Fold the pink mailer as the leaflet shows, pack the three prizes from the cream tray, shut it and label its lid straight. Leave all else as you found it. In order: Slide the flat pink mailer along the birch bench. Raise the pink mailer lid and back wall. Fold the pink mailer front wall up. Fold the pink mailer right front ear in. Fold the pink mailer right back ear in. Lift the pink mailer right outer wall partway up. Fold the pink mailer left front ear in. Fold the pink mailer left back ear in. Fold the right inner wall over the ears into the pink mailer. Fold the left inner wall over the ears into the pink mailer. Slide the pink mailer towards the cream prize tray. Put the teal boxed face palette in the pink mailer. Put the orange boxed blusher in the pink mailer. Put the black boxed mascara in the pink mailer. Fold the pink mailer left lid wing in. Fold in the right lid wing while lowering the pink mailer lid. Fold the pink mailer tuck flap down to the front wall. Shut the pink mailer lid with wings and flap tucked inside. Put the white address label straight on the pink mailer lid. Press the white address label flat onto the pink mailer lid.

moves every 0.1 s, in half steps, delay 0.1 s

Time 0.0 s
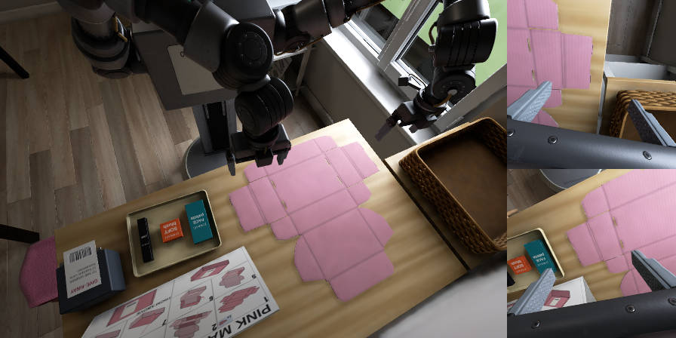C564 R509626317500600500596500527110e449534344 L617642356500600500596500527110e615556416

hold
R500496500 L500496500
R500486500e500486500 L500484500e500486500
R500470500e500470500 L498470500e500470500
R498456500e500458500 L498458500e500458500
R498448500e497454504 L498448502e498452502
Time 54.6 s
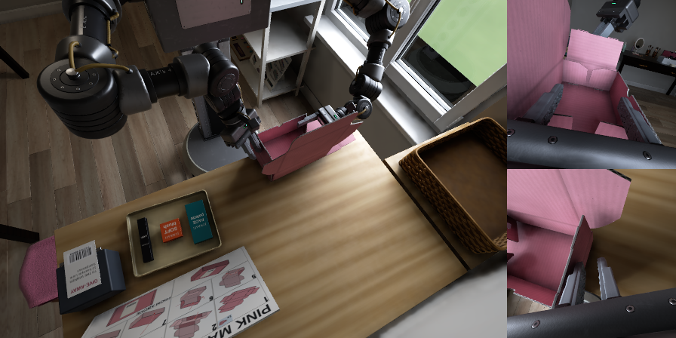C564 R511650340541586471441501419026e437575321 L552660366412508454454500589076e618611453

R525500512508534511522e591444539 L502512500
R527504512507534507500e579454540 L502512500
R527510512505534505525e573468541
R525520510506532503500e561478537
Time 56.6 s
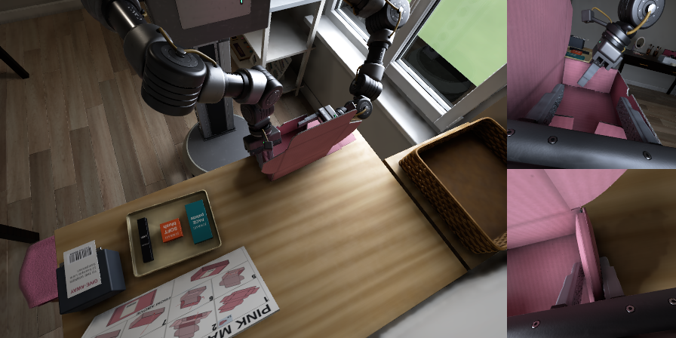C564 R520675343520591465411501454023e469577335 L552660366412509454454500589076e618611453

R491496493499500504490
R493498495500500502491
R497500495
R500500498498500502497
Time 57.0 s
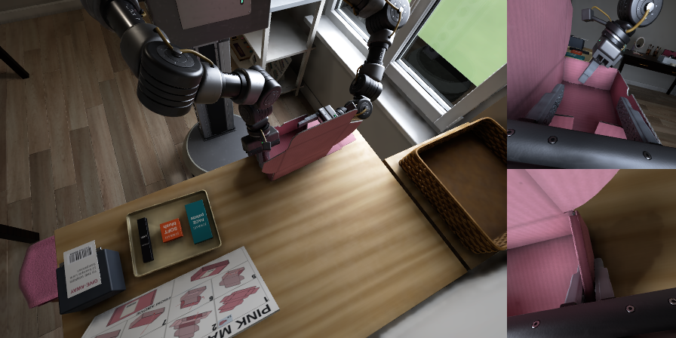C564 R519675342519592465411501454010e467576334 L552660366412509454454500589076e618611453

R500500498500500502495
R500498498500500500495
R500500498
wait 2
R500504498496500497506
R500510498493500495500
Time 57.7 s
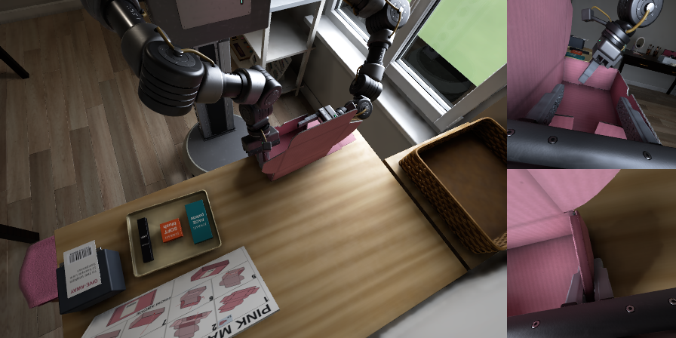C564 R519675342518592464411500454009e468576335 L552660366412509454454500589076e618611453

R502516498487500494500
R502522498483500491500
R500526500487500494500
R500526502492500497506
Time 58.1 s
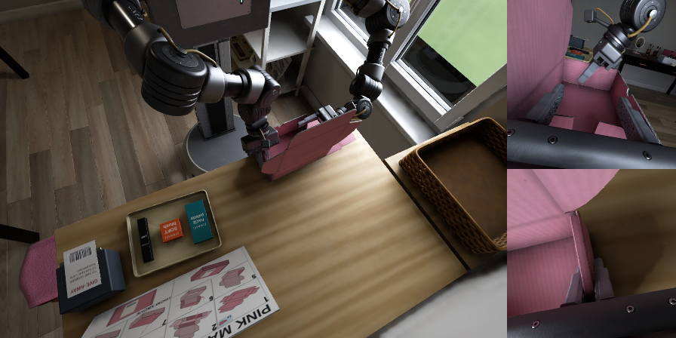C564 R519675342521589459411500454010e469577336 L552660366412509454454500589076e618611453

hold
R498528502
hold
R500530502
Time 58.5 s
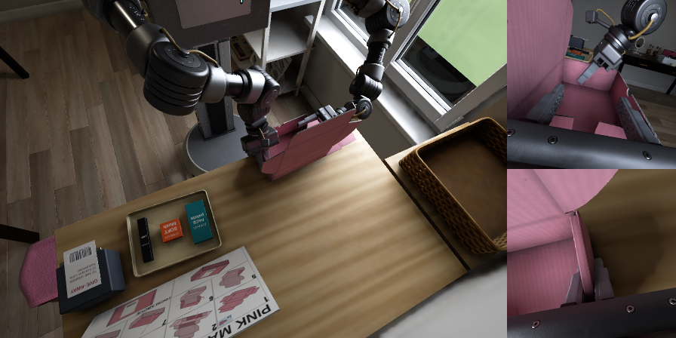C564 R519675342522588458411500454010e470578336 L552660366412509454454500589076e618611453

hold
hold
hold
R500524500498498500490 L513496506
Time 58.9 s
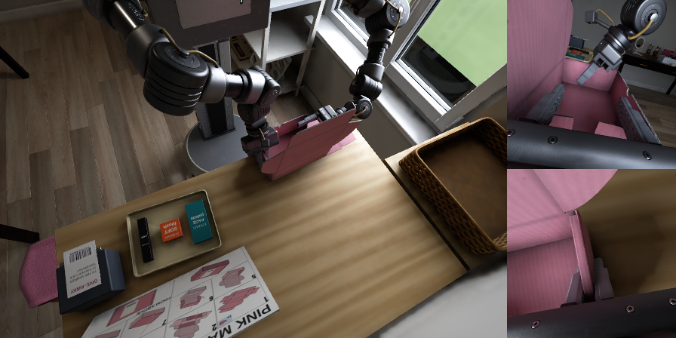C564 R519676342521588458411500454009e470578336 L552660366412509454454500589076e618611453

R498518500502500502500 L523484511502498500489
R500516500502500500500 L532478517502494498500
R500516500 L534480519503490496472
L539490524505486493500
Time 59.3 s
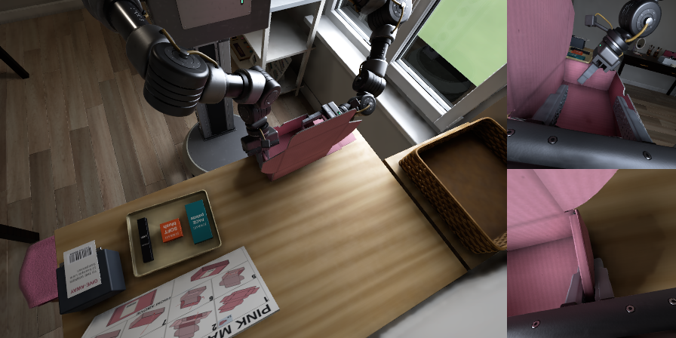C564 R519676342521589459411499454009e469578336 L556658369413510452452499588065e620609457

L544500529508484489474
L546506531508482489500
L544506531508482489477
L544508533508482489500
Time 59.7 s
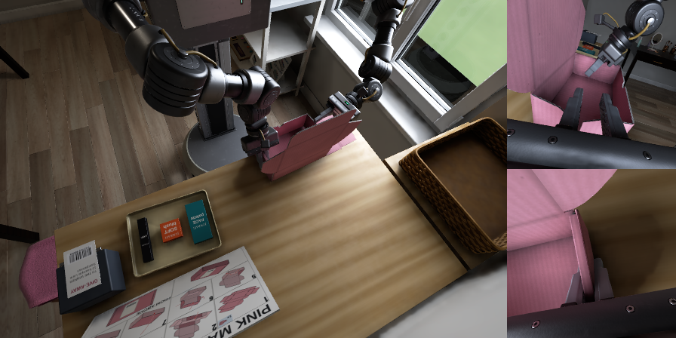C564 R519676342521589459411500454009e469578336 L564657375420518443442499582025e622602468

L542510534510482489489
L538518544509478491500
L537526554509472491500
L533534563509470491500
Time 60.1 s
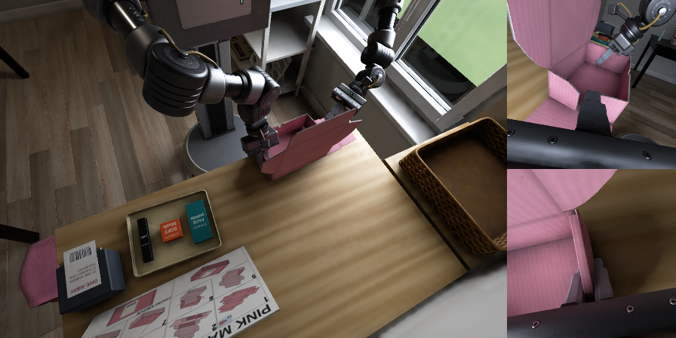C564 R519676342521589459411500454009e469578336 L573659383430528434431499572000e623597480

L530538571509468491500
L526542574509466493500
L526546572509466495500
L525558562500472500500
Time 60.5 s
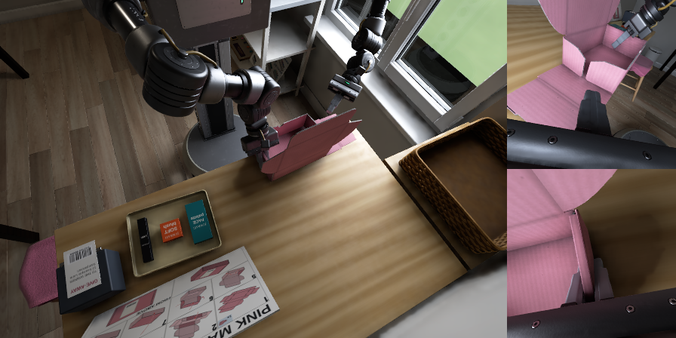C564 R519676342521589459411500454009e469578336 L579666398449536422416499554000e621592494

L524570546489478505500
L518580529480484509500
L515578510474490510500
L517550482481496507500e483578463
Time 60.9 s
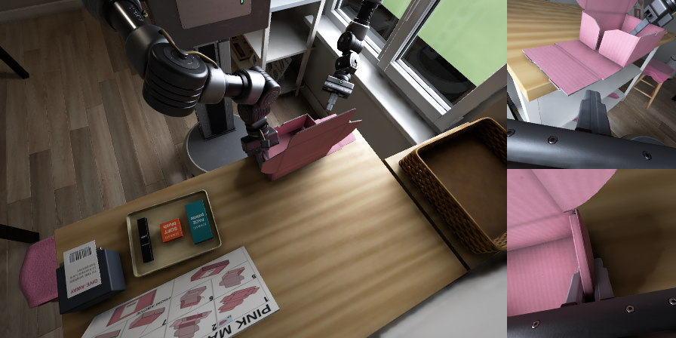C564 R519676342521589459411500454009e469578336 L584680408462530412408499539000e619600495

L522510457496498501500
L522468457513498496500
L514442472523500491500
L517446466524502489500
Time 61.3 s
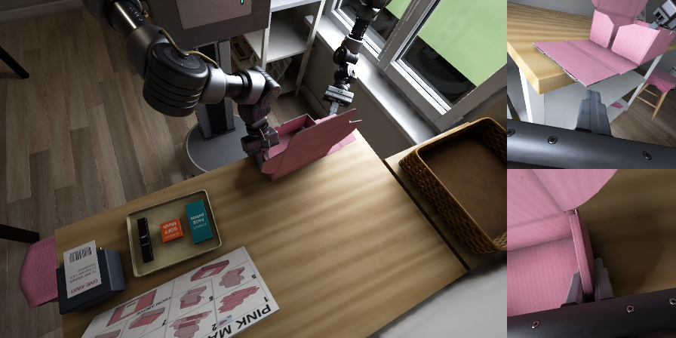C564 R519676342521589459411500454009e469578336 L588683403464525410407499537000e618607490

L526466445520502491500
L537484428515500494500
R502516500 L537488423513500496500
L525472427515500496500
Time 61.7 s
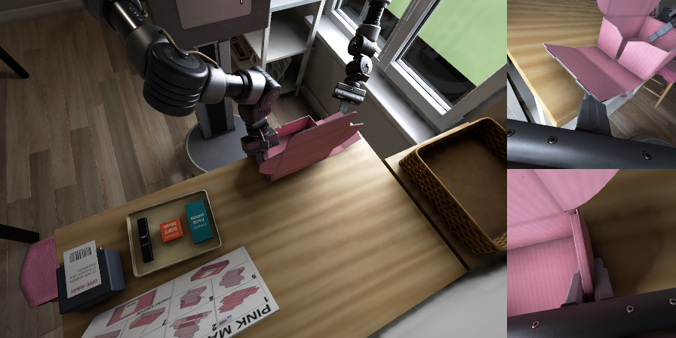C564 R518676341519589459409500458009e470578336 L593675394465540415407500538000e621596491

R505516507498486498500 L507450440517498494500
L482438455523496491500
R509516509 L464436467528492490500
L457442474532488488500
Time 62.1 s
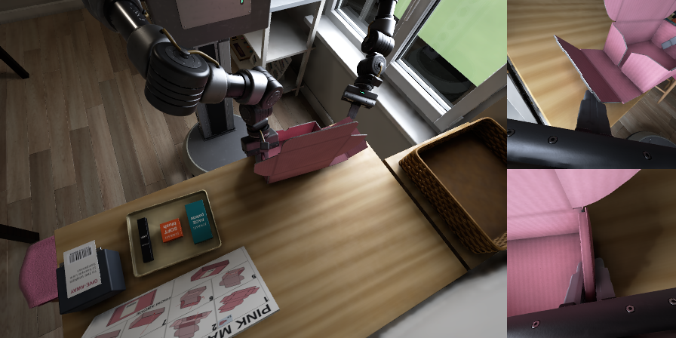C564 R517676341516590459409498459011e470578336 L595666383468552421407499536000e623591488

L451450477534486491500
L451462475533482493500e513482425
L451472475531478492510e512484401
L455480473529476494506
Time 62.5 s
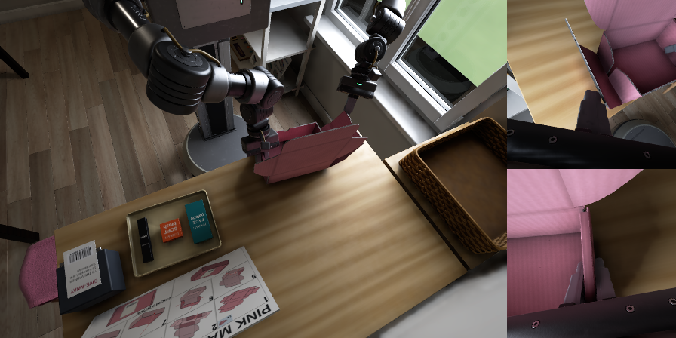C564 R517676341515590458409496459012e471578337 L586655380481571432403499526000e625586481

L457486474527472496513
L461488476525468497500
L463492476522466499525
L467498479520466501500
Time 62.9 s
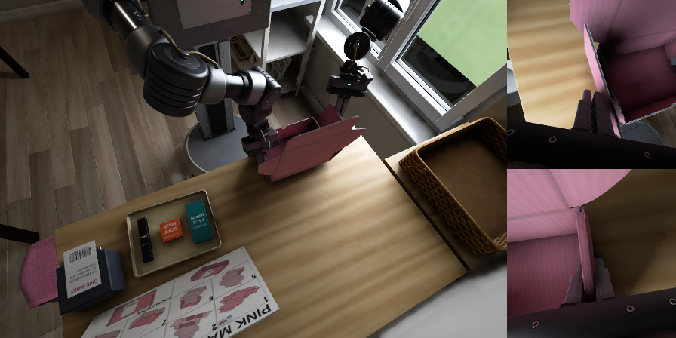C564 R519676342519590460411499455011e469578336 L578651375496583444400499507010e625582456

L466500481518464501523e461456365
L470504482516462500500e450438372
L472508482512462500528e444432385
L474516482510462501500e442446399
